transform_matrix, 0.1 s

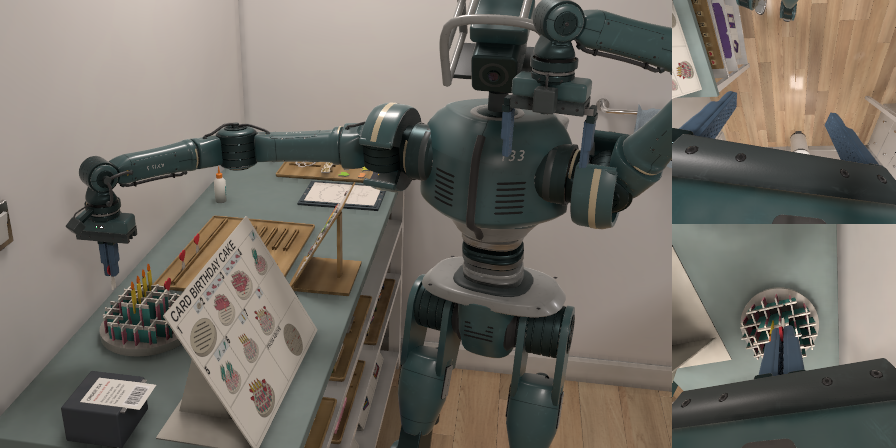R 408 -675 190, 0 0 -100, 26 -97 0, 3. L 314 161 540, 0 0 -100, 0 100 0, 110. Base. Camera 1589 440 1001, -81 -41 -42, -45 89 -1
right matrix: 0.966 0.258 -0.001 0.408 0.258 -0.966 0.001 -0.675 -0.001 -0.001 -1.000 0.190; gripper: 0.003
left matrix: -1.000 -0.001 0.001 0.314 -0.001 1.000 -0.002 0.161 -0.001 -0.002 -1.000 0.540; gripper: 0.110
base: 0.000 0.000 0.000

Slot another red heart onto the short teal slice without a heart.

right matrix: 0.966 0.258 -0.006 0.408 0.258 -0.966 0.000 -0.675 -0.005 -0.001 -1.000 0.147; gripper: 0.000
left matrix: -1.000 -0.001 0.001 0.314 -0.001 1.000 -0.001 0.161 -0.001 -0.001 -1.000 0.540
